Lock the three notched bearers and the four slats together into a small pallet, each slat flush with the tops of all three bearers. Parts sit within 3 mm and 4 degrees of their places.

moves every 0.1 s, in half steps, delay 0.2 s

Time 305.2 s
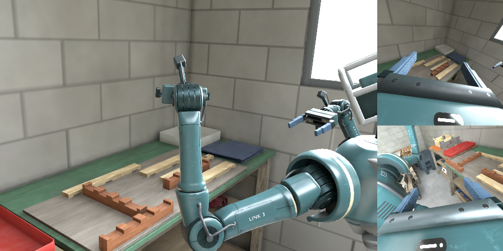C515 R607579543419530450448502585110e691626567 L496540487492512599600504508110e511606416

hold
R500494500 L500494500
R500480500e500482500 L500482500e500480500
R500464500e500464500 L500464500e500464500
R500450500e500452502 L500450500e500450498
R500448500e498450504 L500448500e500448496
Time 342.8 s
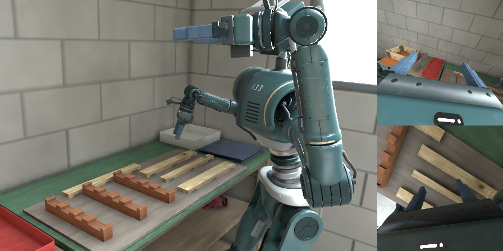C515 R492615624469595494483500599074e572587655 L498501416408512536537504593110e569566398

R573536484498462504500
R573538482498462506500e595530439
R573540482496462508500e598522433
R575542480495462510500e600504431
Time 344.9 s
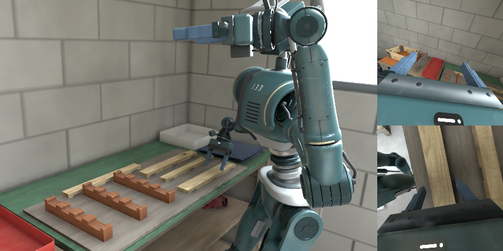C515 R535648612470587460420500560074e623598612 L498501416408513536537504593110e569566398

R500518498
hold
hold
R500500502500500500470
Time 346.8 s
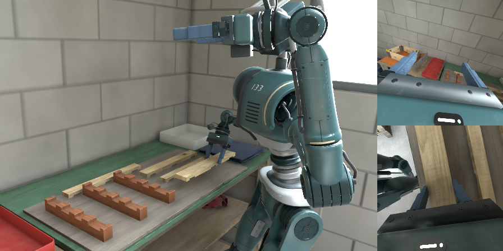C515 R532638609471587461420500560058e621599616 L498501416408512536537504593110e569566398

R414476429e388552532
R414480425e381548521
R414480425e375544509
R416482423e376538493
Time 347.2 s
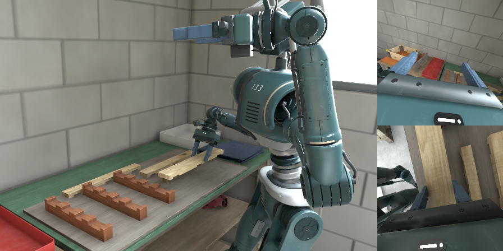C515 R515631595471587461420500560058e601609624 L498501416408513536537504593110e569566398

R418486421496498502500e379534479
R420488418e383520482
R423490416e387508482
R425494414
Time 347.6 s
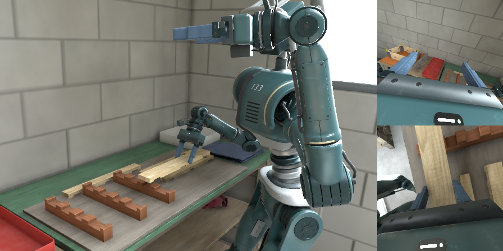C515 R498628579471587461420500560058e574617624 L498501416408513536537504593110e569566398

R427498410e402502461
R431502408e410496459
R435508406
R439516403
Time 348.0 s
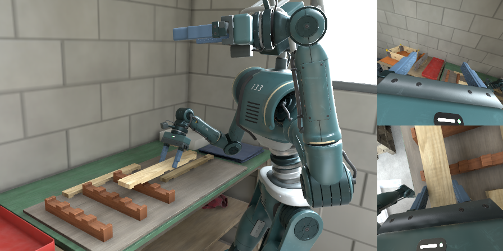C515 R482627562471587460420501559058e552619618 L498501416408513536537504593110e569566398

R447522399498498500500
R455528399
R465534406e474502428
R472540418e481498449
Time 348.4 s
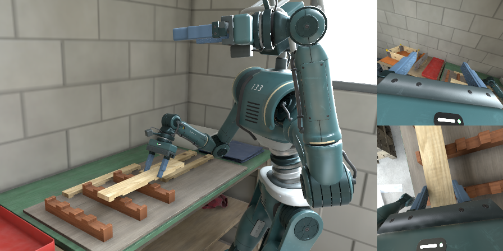C515 R470630543472587461419501559058e537618605 L498501416408513536537504593110e569566398

R483542443e485494481
R492538469e494498500
R499524488
hold
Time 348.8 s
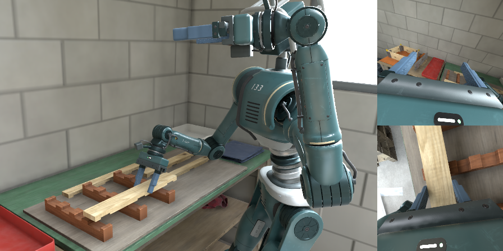C515 R464638526471587461419500559058e531617595 L498501415408513536537504593110e569566398

hold
hold
R498506496498498502500
R496510492
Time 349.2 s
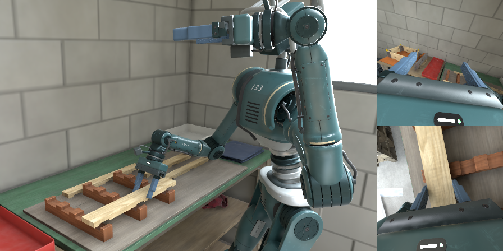C515 R463641525472587460419501559058e531617595 L498501416408513536537504593110e569566398

R496516494500500502500
R498516496
R500518500
R502518500
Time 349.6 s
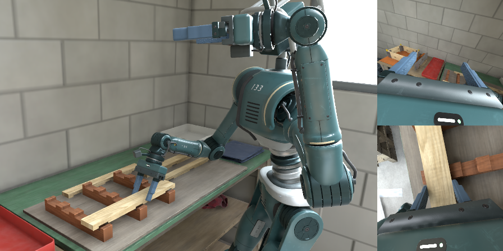C515 R463644524471587460419500559058e531617595 L498501416408513536537504593110e569566398

R500518500
R500518500
hold
hold
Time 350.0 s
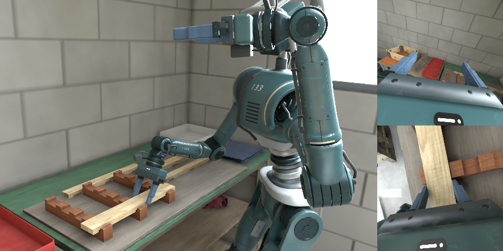C515 R463646524470586459419500559058e532618595 L498501416408512536537504593110e569566398

hold
R502498500
R502480500
R500476500
hold
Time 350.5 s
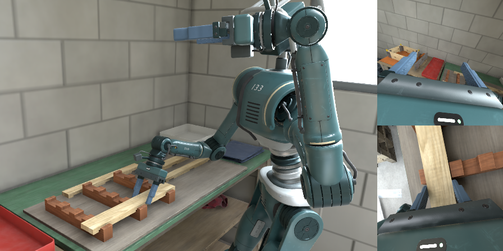C515 R463646524470586459419500559058e532618595 L498501416408513536537504593110e569567398

hold
hold
R500498500498500502500
R500500498496500502500
R500502500
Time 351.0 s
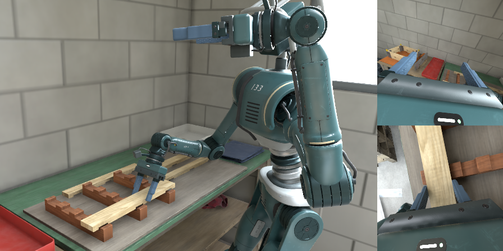C515 R463643524471587460419500559058e531617595 L498501416408513536537504593110e569566398

R500506500
R500512500
R500518500
R500518500
